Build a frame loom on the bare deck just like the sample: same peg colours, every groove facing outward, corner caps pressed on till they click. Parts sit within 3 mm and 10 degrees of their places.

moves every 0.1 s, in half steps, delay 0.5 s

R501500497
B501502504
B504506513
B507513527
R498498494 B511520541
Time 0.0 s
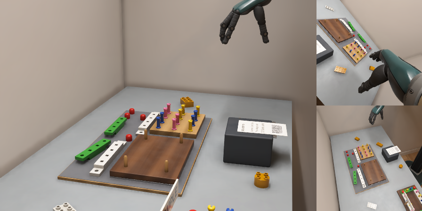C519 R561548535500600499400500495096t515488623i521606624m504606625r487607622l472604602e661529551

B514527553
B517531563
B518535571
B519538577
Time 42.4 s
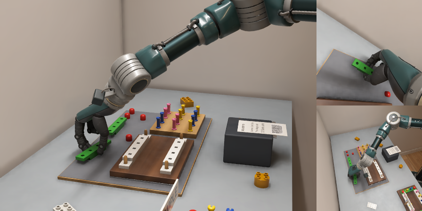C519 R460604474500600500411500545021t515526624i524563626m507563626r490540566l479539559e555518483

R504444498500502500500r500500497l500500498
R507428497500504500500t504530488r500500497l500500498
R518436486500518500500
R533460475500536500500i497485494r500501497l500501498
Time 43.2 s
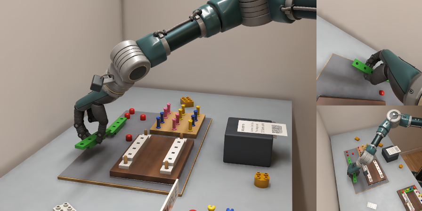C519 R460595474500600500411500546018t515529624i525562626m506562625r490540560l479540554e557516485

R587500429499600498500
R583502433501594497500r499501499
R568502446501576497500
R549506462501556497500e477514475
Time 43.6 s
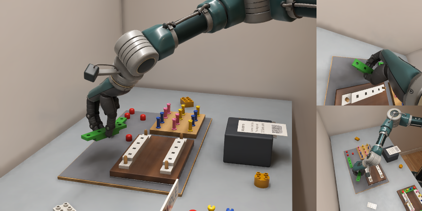C519 R470589466500600500436500576018t515529624i524562625m506562625r490541557l478541552e557516485

R530516479499532498500
R513526490499514498500
R506522498
hold
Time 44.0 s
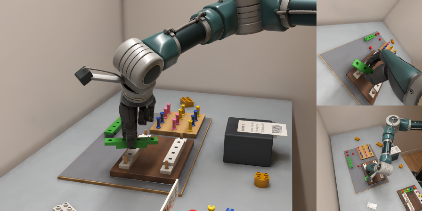C519 R486589452499600499499501600018t515529624i524562625m506562625r490542556l478542551e549522478

hold
hold
hold
hold
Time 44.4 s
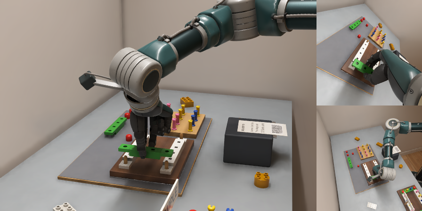C519 R493592446500600500525500597018t515529624i524562625m506562625r490542556l478542551e546524474

R504498500
hold
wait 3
R501502502502502499500
R501506502503504501500
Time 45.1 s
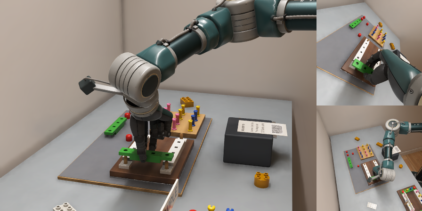C519 R493594446500600500525500597018t515529624i524562625m506562625r490542556l478542551e546524474

R501510502
R502510499
R502510499
R504510498
R504510498
R504510498
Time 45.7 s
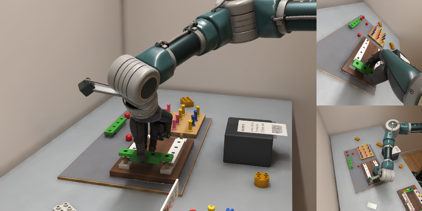C519 R493595447500600501527499596018t515529624i524562625m506562625r490542556l478542551e546525473

R502510499
R502510499
R502508499
hold
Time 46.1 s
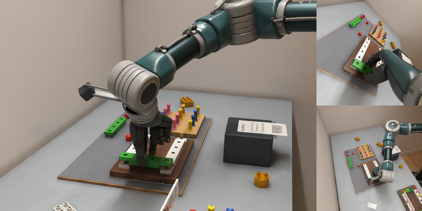C519 R493597447500600501527499596018t515529624i524562625m506562625r490542556l478542551e545526473

hold
hold
Rt503520493i498489496m500490496
Rt501505499i499497499m500498499
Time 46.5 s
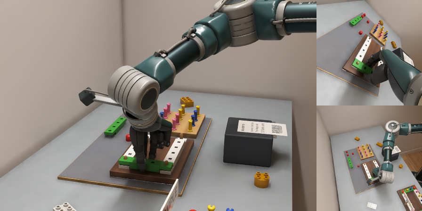C519 R492599447500600501527499596018t515529624i524562625m506562625r490542556l478542551e545526472

Rt500499500i500501500m500501500
Rt500499500i500501500m499501500
Rt500498500i500502500m500502500
Rt500498500i500502500m500502500
Rt500494500i500507500m500507500r500499502l500499501
Rt500496500r501497503l500500503
Rr500499506l500499503
Rr500499504l501498506
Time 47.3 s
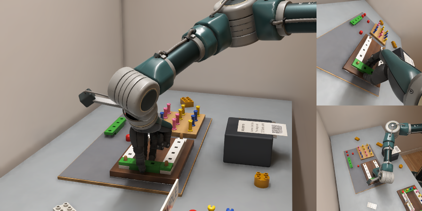C519 R492600447500600501527499596022t515527624i524564626m506564626r490542556l478542551e545526472

R504494500r500500503
R504480500r500500502l500500503
R503466501r500500502l500500502
R499458507500496500500r500500502
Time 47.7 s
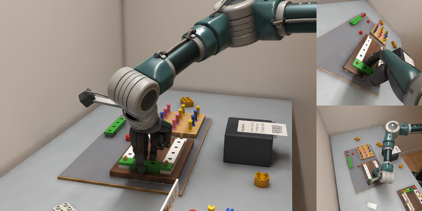C519 R492600447500600501527499596034t515522624i524571626m506571626r490540559l478541553e545526472

R493460520500486500500r500500502
R486476549500466500500r500500502
R478490576500448500500
R469498602500432500500
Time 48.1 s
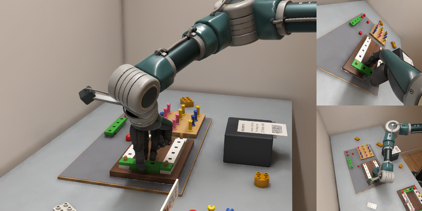C519 R493597447500600501527499596035t515522624i524571626m506572626r490540563l478540558e545526473

R463498615500422500500
R461498620500416500500
R459496621500416500500e566454544
R459496619498416501500e558466534
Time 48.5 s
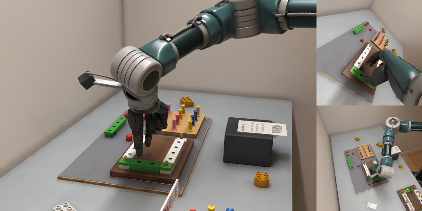C519 R490592453500600500511500599035t515522624i524571626m506572626r490540566l478539559e548523476

R461498614498420501500
R469498597499432503500
R475498580499444503500
R477498570499450503500
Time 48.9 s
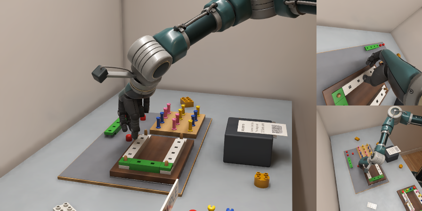C519 R482592477501600500458500591035t515522624i524571626m506572626r490540566l478539559e560513487

R479500565499454503500
R481500558499460503500
R486508540501470502500
R492518518501484502500
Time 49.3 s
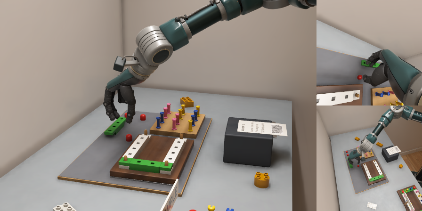C519 R475592498502600500418501558035t515522624i524571626m506572626r490540566l478539559e570507492

R499518503501494502500
hold
R504500498
hold
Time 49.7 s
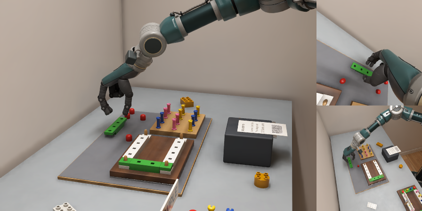C519 R471592511501600499405501531035t515522624i524571626m506572626r490540566l478539559e569509492

hold
hold
hold
R504498494
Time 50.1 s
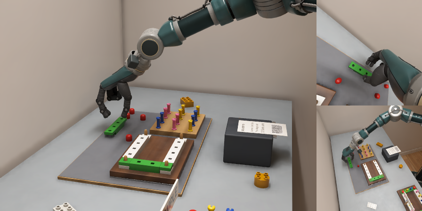C519 R470595513500600500404500526035t515522624i524571626m506572626r490540566l478539559e567512492

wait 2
R503500497
R503506497
R503516497
R503524497
R503530497
R502528495
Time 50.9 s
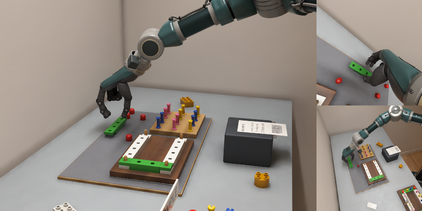C519 R470595513500600500404500526035t515522624i524571626m506572626r490540566l478539559e567512492

R503524497
hold
R505502496
hold
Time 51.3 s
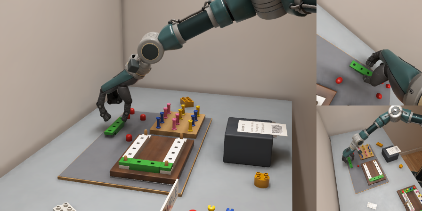C519 R470598513500600500404500527035t515522624i524571626m506572626r490540566l478539559e566513491

hold
R503498497
hold
Rt500505500i500493499m500494499
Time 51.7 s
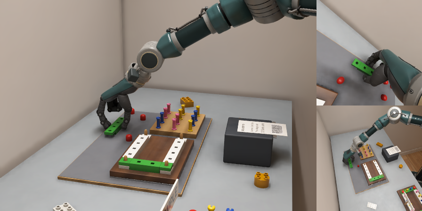C519 R470604513500600500404500526035t515522624i524571626m506572626r490540566l478539559e564515490

hold
Rm500495500
Rt500504500i499496500m500496500
Rm500496500
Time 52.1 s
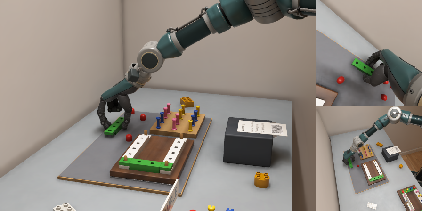C519 R470604513500600500404500526035t515522624i524571626m506572626r490540566l478539559e564515490

Rt500501500i500501500m500495500
Rt500505499i500498499m500498499
Rt502517495i499492498m500493497r500501498l501500498
Rt503528490i498487496m500488494r500500497
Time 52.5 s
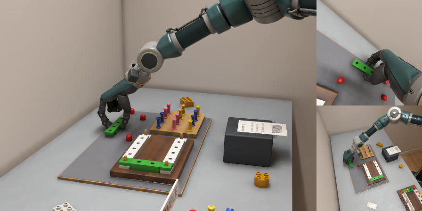C519 R470604513500600500404500526024t515527624i524565625m506566625r490540566l478539559e564515490

Rt503530488i498486495m499486493r500500497l501500497
R505488496i498485495m499485493r500500497
R505470496r500500497l500500498
R505448496500502500500r500500497l500500498
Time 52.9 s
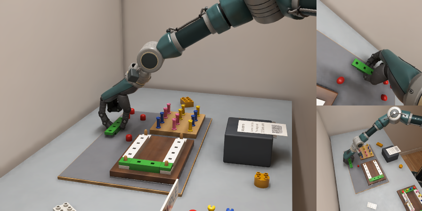C519 R470604513500600500404500526021t515528624i524564625m506563625r490540566l478539559e564515490

R506428493500504500500r500500497l500501498
R514432488500514500500
R526458478500530500500r500501497l500501498
R533482471500540500500
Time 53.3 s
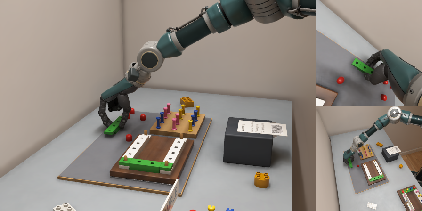C519 R470602513500600500404500526018t515530624i524563625m506563625r490540562l479539556e564515490

R539492464500550500500
R544494460500558500500r499501499l500501498
R547496457500564500500
R554498452500572500500
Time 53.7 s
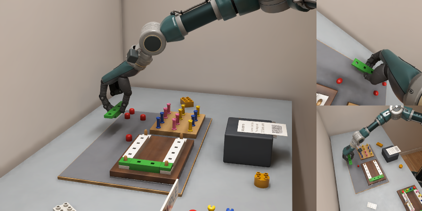C519 R471590512500600500406500533018t515530624i524563625m506563625r490540559l479540554e569509493

R565500443500590500500r500502499
R576500434500604500500
R581500429499608498500
R573502437499596498500
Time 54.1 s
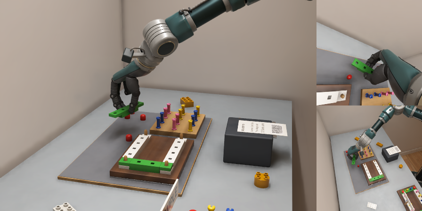C519 R479589504500600500423500564018t515530624i524563625m506563625r490541557l478541551e573501493

R559504449498576496500
R540512466498552496500
R521524483497526497500
R510526492497510499500
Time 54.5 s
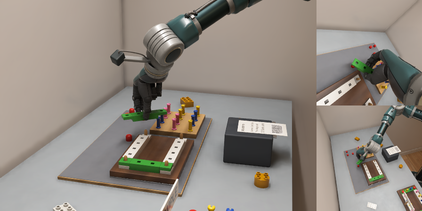C519 R495588491499600500486500599018t515530624i524563625m506563625r490543556l478542551e569503491

R505516496
R504504498
hold
hold
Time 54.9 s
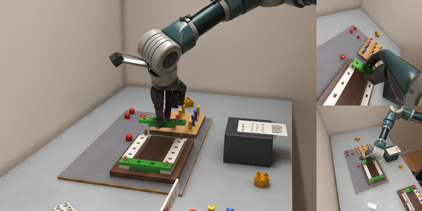C519 R503590484499600500524500597018t515530624i524563625m506563625r490543556l478542551e566506490

hold
hold
R501500502
hold
hold
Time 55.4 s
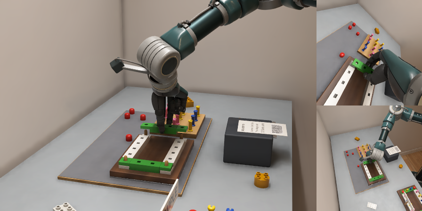C519 R503593483500600499526501596018t515530624i524563625m506563625r490543556l478542551e564507489

hold
R502500499503500501500
R502504499506498504500
R502508499506498504500
R502508499
R502508499
R502510499
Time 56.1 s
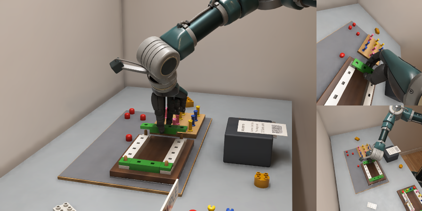C519 R503593484500600499526501596018t515530624i524563625m506563625r490543556l478542551e564507489

R502512499
R503510501
R503510501
R504510500
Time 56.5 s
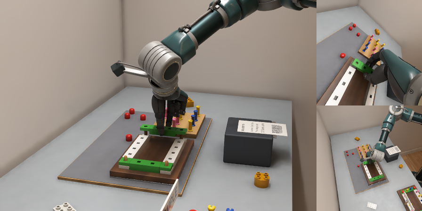C519 R503595484498600502526498597018t515530624i524563625m506563625r490543556l478542551e564508489

R504510498
R502508499
R502506499
hold
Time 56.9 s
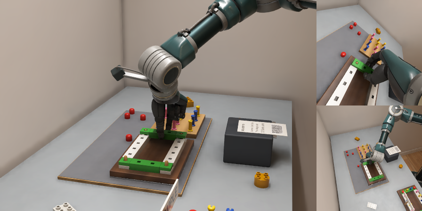C519 R503597484498600502526499597018t515530624i524563625m506563625r490543556l478542551e563509488

hold
Rt502520493i498489496m499490496
Rt501506499i499497499m500497499
Rt500499500i500501500m500501500
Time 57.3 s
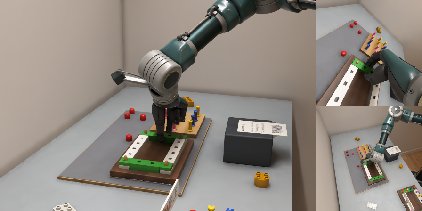C519 R503600484498600502526498597018t515530624i524563625m506563625r490543556l478542551e562509488

Rt500499500i500501500m500501500
Rt500499500i500502500m500502500
Rt500498500i500502500m500502500
Rt500496500i500505500m500505500r500499502l500499501
Ri500504500m500504500r500498504l500498504
Rr500497505l501498506
Rr500499506l500500504
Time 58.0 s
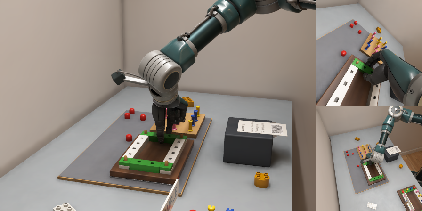C519 R503600484498600502526499597022t515528624i524565625m506565625r490543556l478542551e562509488

R502494499l500500502
R502482499r500501503l500500502
R502466499r500500502
R503452503501502502500e515492509
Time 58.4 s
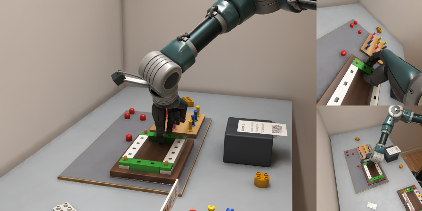C519 R503600484498600502526498597030t515524624i524569625m506569625r490542559l478540553e562509488

R504448514500508500500r500499501l501500501e517490510
R503464538500520500500r500499501l501500501e511494506
R504484566500534500500e503502503
R505496595497550499500l500499501
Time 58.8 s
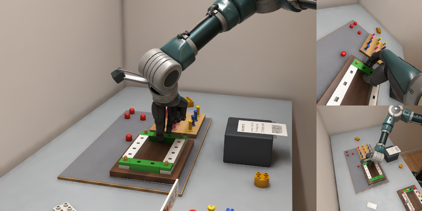C519 R503598484498600502526498597031t515524624i524570625m506570625r490541564l478540557e562509488

R506498614496560500500
R507498625497564499500
R507498621499562498500
R506500604499556498500
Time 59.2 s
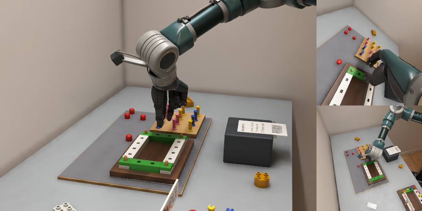C519 R503590489498600502535499594031t515524624i524570625m506570625r490540566l479540559e566507490

R505500580500544500500
R505506548500526500500
R505510522502512499500
R503508507503504501500
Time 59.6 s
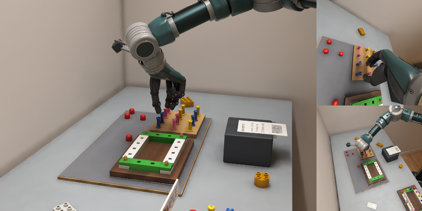C519 R504590513499600500570500572031t515524624i524570625m506570625r490540566l478539559e564509489

R503502501
hold
hold
hold
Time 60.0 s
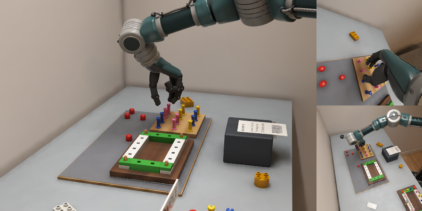C519 R505591527500600499586500550031t515523624i524570625m506570625r490540566l478539559e557516485

hold
hold
R505498496
hold
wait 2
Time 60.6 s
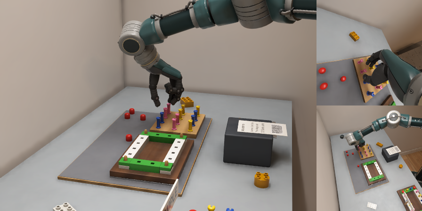C519 R504591528500600500587500550031t515523624i524570625m506570625r490540566l478539559e556517484

R504510498t500503500i500497500m500497500
R504522500t500504500i500496500m500495500
R504530498t500504500i500496500
R502528499500500500500t500504500i500496500m500496500
R504518498t500499500i499500500m500499500
Rt500507498i499497499m500496498r500501499l501500499
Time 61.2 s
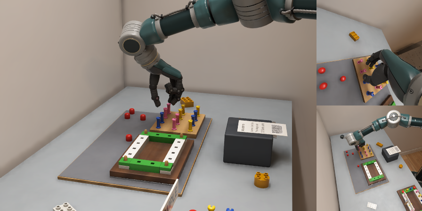C519 R505592528500600500587500550031t515524624i524570625m506570625r490540566l478539559e556517484

Rt500501500i500499500m500499500r500501500l501500500
Rt500503500i500498500m500498500
Rt501509498i500495499m500496499r500500498l500501498
Rt500499501i500500501m500501501r500500501l500500501
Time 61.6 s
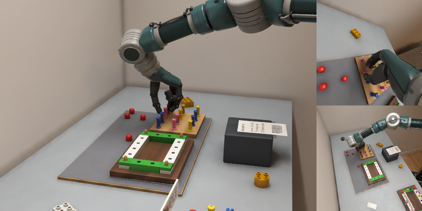C519 R505598528500600500587500550021t515528624i524565625m506564625r490540566l478539559e554519482

Rt499501501i500497501m500497501l500500501
Rt499500502i500497501m500497501
Rt500504501i500494500m500495500
Rt500505500i500494500m500495500
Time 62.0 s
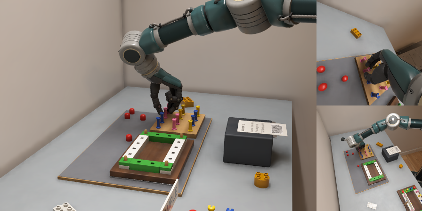C519 R505598528500600500587500550016t515531624i523563625m506562625r490541566l479539559e554520482

Rt500506500i500494500m500495500
Rt500506500i500494500m500495500
R503488497t500506498i500497499m500498499r500500499
R503474497t501510496i499496497m499497497r500500497l500500497
